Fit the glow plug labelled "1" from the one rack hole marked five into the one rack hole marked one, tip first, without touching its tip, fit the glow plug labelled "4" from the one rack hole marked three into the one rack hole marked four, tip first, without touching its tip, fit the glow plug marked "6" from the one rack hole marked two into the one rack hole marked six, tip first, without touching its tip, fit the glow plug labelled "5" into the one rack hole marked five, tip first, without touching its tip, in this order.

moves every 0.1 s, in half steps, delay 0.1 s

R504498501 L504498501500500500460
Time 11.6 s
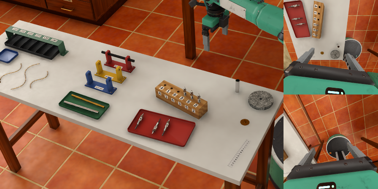C543 R575786712500600500565500576110e644740775 L541779614500600500566500575110e594718537

L499504498500494500460
L491514494500484500460
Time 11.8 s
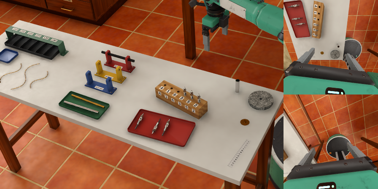C543 R575786713500600500565500576110e644740776 L541779613500600500565500576087e594718537

L484522491500474500460
L480528488500466500460
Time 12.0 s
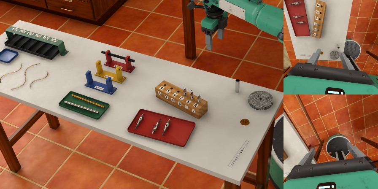C543 R575786712500600500565500576110e644740776 L539782612500600500558500582048e593717537

L480532488499464502476
L480532488499464502500
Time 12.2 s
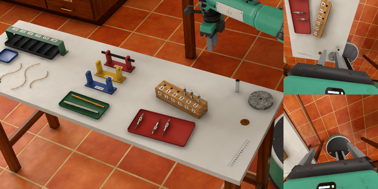C543 R575786712500600500565500576110e644740776 L536785611500600500546500589024e593716538

L478532488500464500500
L478532488500464500500
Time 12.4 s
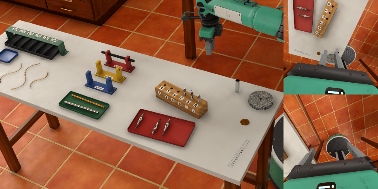C543 R575786713500600500565500576110e644740776 L533789610500600500534500594024e592716539

L479532486499464502500
L479530486499464502500e488490515
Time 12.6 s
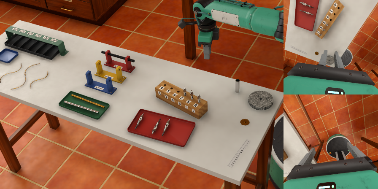C543 R575786713500600500565500576110e644740776 L531793609500600500520500598024e591715540

L478530488500462500500
L478532490500462500500
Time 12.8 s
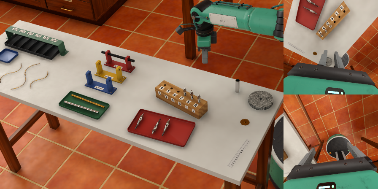C543 R575786712500600500565500576110e644740776 L528796607500600500506500600024e589714542

L478532488499464502500
L479532486499464502500
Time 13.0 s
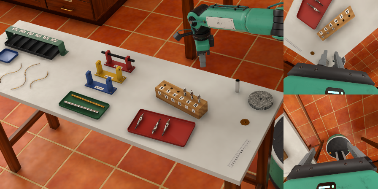C543 R575786713500600500565500576110e644740776 L525800606500600500493500600024e587714543

R502498499 L480530488501464502500
L480532488502464501500
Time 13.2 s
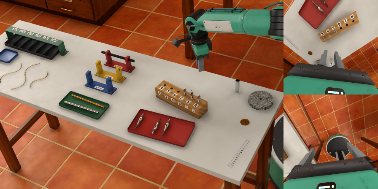C543 R575786712500600500565500576110e644740775 L523804605500600500479500598024e586714544

L480532488500464500500
L480534488500464500500
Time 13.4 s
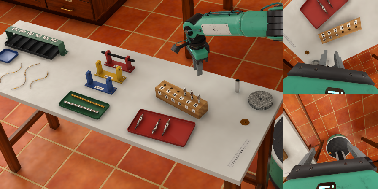C543 R575786712500600500565500576110e644740775 L520807603500600500466500594024e583715545

L480534490499464502500e473502515
L482536489499464502500e472502517
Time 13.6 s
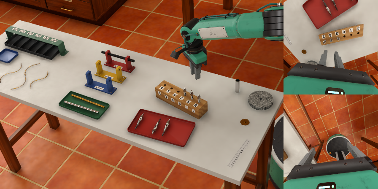C543 R575786712500600500565500576110e644740775 L518812602500600500454500589024e581715546

L484536490499464502500
L488538492500464500500
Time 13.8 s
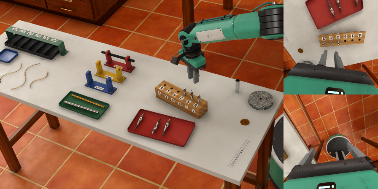C543 R575786712500600500565500576110e644740775 L516816601500600500442500581024e578715548

L489538495500468500500
L493534496499472502500
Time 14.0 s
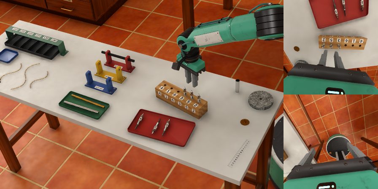C543 R575786712500600500565500576110e644740775 L514820601500600500432500574024e576717549

L499522498499482502500
hold
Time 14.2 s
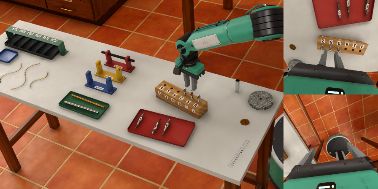C543 R575786712500600500565500576110e644740775 L514823600500600500427500568024e574717550

hold
hold
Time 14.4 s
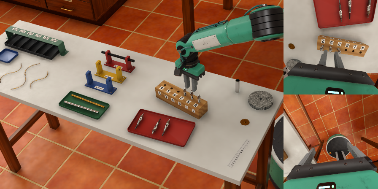C543 R575786712500600500565500576110e644739775 L514823600500600500426500568024e574717550

hold
hold
L504496501
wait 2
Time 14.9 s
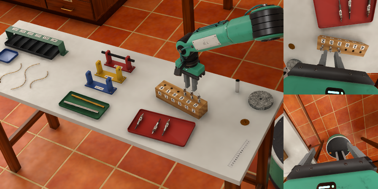C543 R575786712500600500565500576110e644739775 L514823600500600500427500568024e574717550

L504498499
L504512499502500501500
L504528499
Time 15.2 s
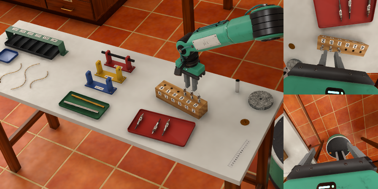C543 R575786712500600500565500576110e644739775 L514823600499600500427500568024e574717550

L504538499
L502542499e476522506
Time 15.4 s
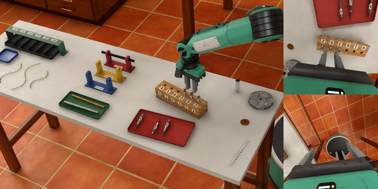C543 R575786712500600500565500576110e644740775 L514827600500600501427499568024e572720550

L502538501e478520506
L502530501
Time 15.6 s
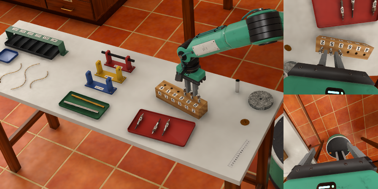C543 R575786712500600500565500576110e644740775 L514832600500600501427499568024e570721550

L504514501
hold
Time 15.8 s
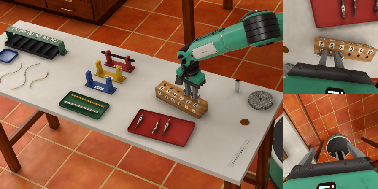C543 R575786712500600500565500576110e644740775 L514835600500600501427499568024e569723550

hold
L502498499500500500476
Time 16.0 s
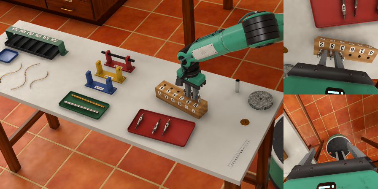C543 R575786712500600500565500576110e644740775 L514835600500600501427499568024e569723550

hold
hold
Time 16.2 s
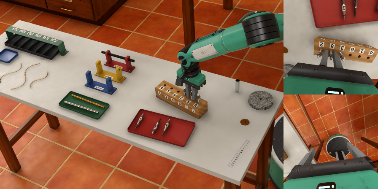C543 R575786712500600500565500576110e644740775 L514835600500600501427499568013e569723550

hold
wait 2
L502478501
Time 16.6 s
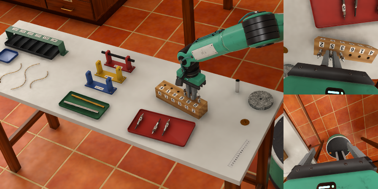C543 R575786712500600500565500576110e644740775 L514835600500600501427499568013e569723550

L502458501
L504442501
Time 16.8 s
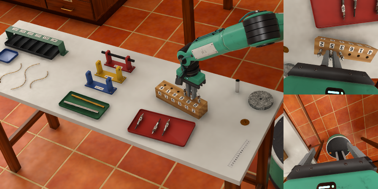C543 R575786712500600500565500576110e644740775 L514831600500600501427499568013e571721550

L504432499
L502416501
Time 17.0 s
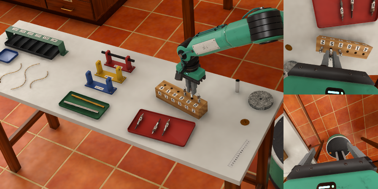C543 R575786712500600500565500576110e644740775 L514825600500600501427499568013e574718550

L498410506e528468503
L477422525e500482515
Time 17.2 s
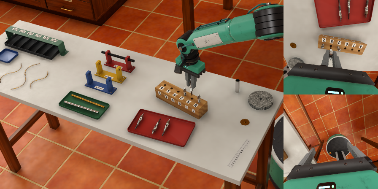C543 R575786712500600500565500576110e644740775 L514815601499600501427499568013e578714550

L453442545e464502527
L434472561e435520540
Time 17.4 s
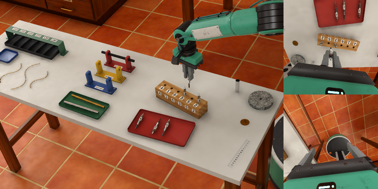C543 R575786712500600500565500576110e644740775 L509809605500600500427500568013e575713552

L428496568e424526552
L438528560e428530553
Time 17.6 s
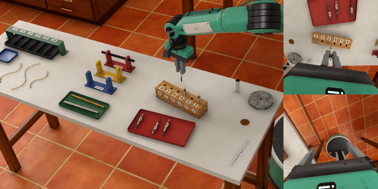C543 R575787712500600500565500576110e643740775 L501808612501600500427500568013e567716558

L455550544
L477554523
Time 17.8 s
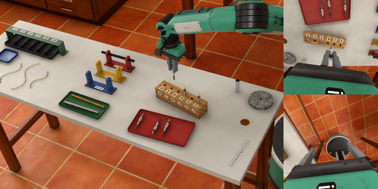C543 R575787712500600500565500576110e643740775 L496814618501600500427501568013e561719563

L494542507
L502522501
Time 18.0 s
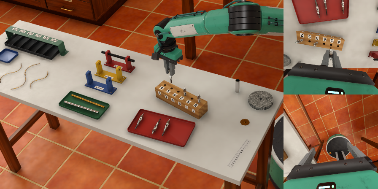C543 R575786712500600500565500576110e644739775 L494819618500600500427500568013e558721564

hold
L504498501
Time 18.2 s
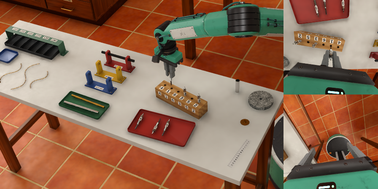C543 R575786712500600500565500576110e644739775 L494820618500600501427499568013e558722564

hold
L502500499
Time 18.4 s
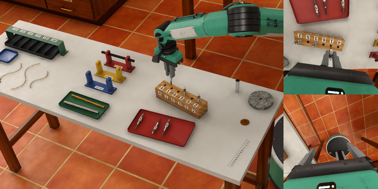C543 R575786712500600500565500576110e644740776 L494820619500600501427499568013e558722564

L502512499
L504528501498500499500
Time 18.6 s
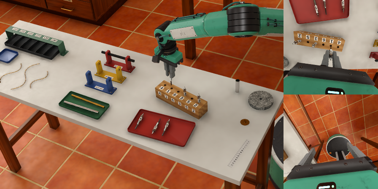C543 R575786712500600500565500576110e644740775 L494821619500600501427499568013e557722564

L504538501
L502542501
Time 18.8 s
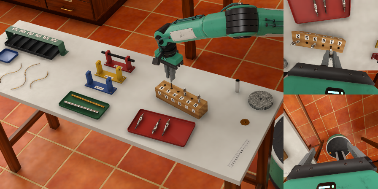C543 R575786712500600500565500576110e644740775 L494825619500600500427501568013e556724565

L502540501e482516514
L502538499
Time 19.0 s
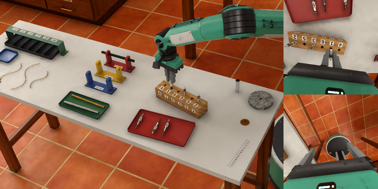C543 R575786712500600500565500576110e644740775 L494830619500600500427501568013e554726566

L504530499
L504524501
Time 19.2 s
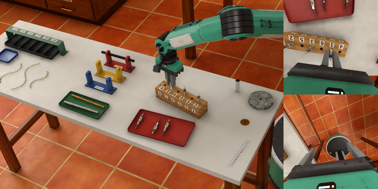C543 R575786712500600500565500576110e644740775 L494834619500600500427500568013e553727567

L502512501
hold
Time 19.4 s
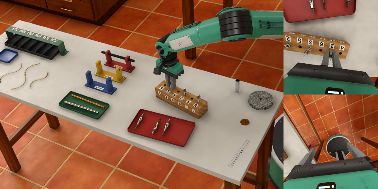C543 R575786712500600500565500576110e644740775 L494836619500600500427500568013e552728567

hold
L502500499500498500512
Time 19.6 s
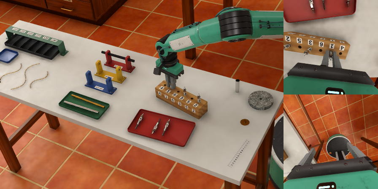C543 R575786712500600500565500576110e644740775 L494836619500600500427500568013e552728567

hold
hold
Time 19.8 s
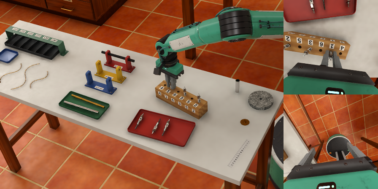C543 R575786712500600500565500576110e644740775 L494836619500600500426500567025e552728567

hold
L504488501
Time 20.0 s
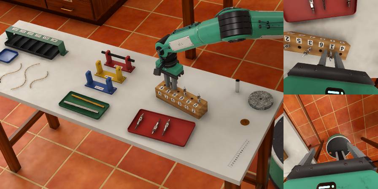C543 R575786712500600500565500576110e644740775 L494836619500600500426500567025e552728567

L504474501
L504454501
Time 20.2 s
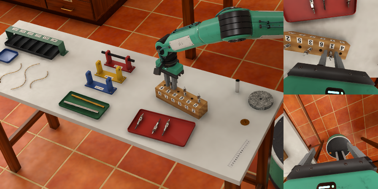C543 R575786712500600500565500576110e644740775 L494834619500600500426500567025e553727567

L504434499
L515430490
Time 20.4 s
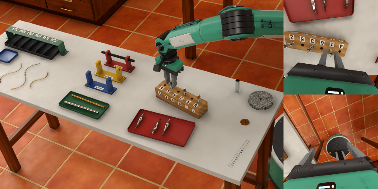C543 R575786712500600500565500576110e644740775 L494827619500600500426500567025e555725565

L535444470e539472469
L549468455e546476461
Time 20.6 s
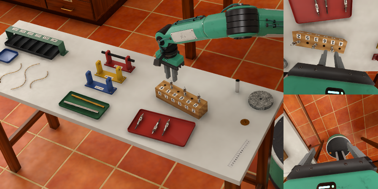C543 R575786712500600500565500576110e644740775 L497821616500600500426500567025e560722561

L557492449e546484459
L551510456500500500500e536492468
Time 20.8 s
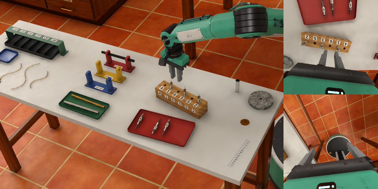C543 R575786712500600500565500576110e644740775 L503820610500600500426500567025e565720557

L533518472e517498484
L516516486
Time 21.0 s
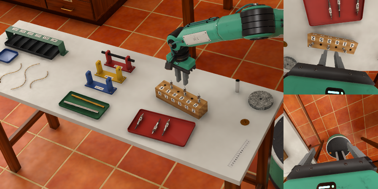C543 R575786712500600500565500576110e644740775 L507822607499600501426499567025e568719555

L507508496
hold
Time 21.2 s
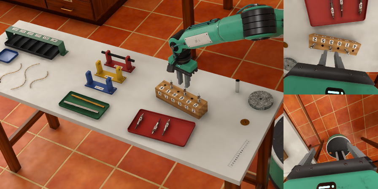C543 R575786712500600500565500576110e644740775 L507824607500600500426500567025e568719554

hold
hold
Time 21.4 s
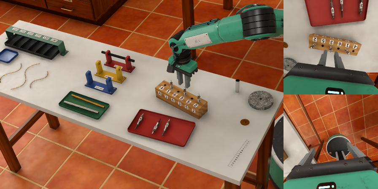C543 R575786712500600500565500576110e644740775 L508824606500600500426500567025e568719554

hold
L502512499500502500500
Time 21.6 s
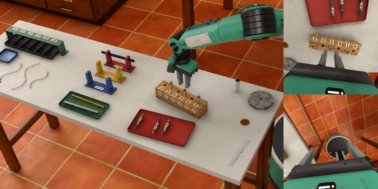C543 R575786712500600500565500576110e644740775 L508824606500600500426500567025e568719554

L502528499
L502538499
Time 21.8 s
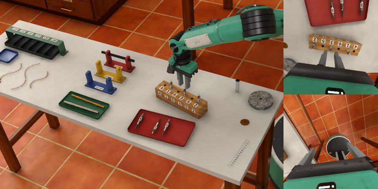C543 R575786712500600500565500576110e644740775 L508827606500600500427500568025e567721554

L502540501
L504536501
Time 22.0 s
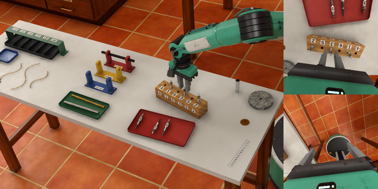C543 R575786712500600500565500576110e644740775 L508831606500600500427500568025e565723554

L502528499
L502514499
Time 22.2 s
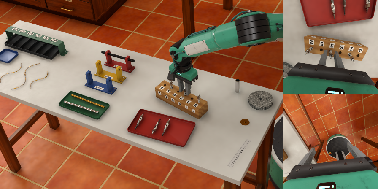C543 R575786712500600500565500576110e644740775 L508835606500600500427500568025e563725554

hold
hold
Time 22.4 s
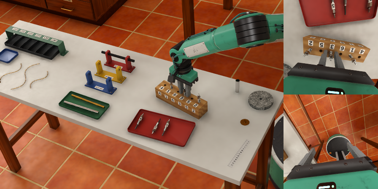C543 R575786712500600500565500576110e644740775 L508836606500600500427500568025e563725554

L504496501499500502476
hold
hold
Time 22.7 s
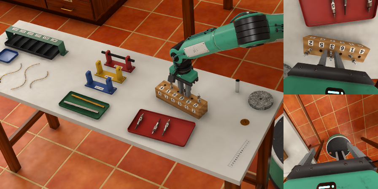C543 R575786712500600500565500576110e644740775 L508835606499600500427500568013e563725555

hold
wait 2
L502478501
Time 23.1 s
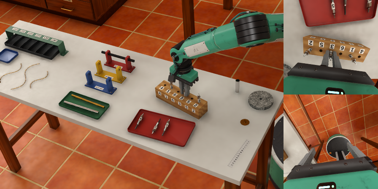C543 R575786712500600500565500576110e644740775 L508835606499600500427500568013e563725555

L502458501
L504442499e519474499
